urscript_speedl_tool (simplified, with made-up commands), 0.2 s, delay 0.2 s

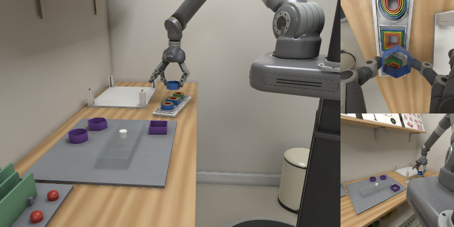R 12 349 1409, -4 100 2, -94 -5 34, 58, tips 0 -42 176, 30 109 169, 0 39 178, -30 116 164. Camera 472, 0 35 94, 100 1 0

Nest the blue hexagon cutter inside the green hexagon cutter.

speedl(in_tool([-0.081, -0.014, 0.068, -0.01, -0.01, -0.02]), a=5)
rq_move(183)
set_thumb([0.000, 0.000, 0.000])
set_index([0.000, 0.000, 0.000])
set_middle([0.000, 0.000, 0.000])
set_ring([0.000, 0.000, 0.000])
